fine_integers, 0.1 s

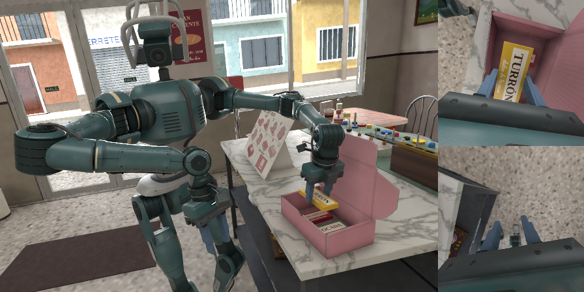R 455 -189 127, 18 2 -98, 3 -100 -2, 41. L 531 156 116, -19 9 -98, 46 89 0, 51. Base. Camera 859 -505 530, -72 63 -30, 68 72 -11
45451,-18937,12680,-31072,-490,-2753,4051,53069,15559,11649,-6900,-28519,-704,5071,0,0,0

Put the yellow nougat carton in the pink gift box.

45438,-18937,12679,-31064,-491,-2750,4051,54008,16480,7788,-6900,-28551,-675,4886,-2,5,1
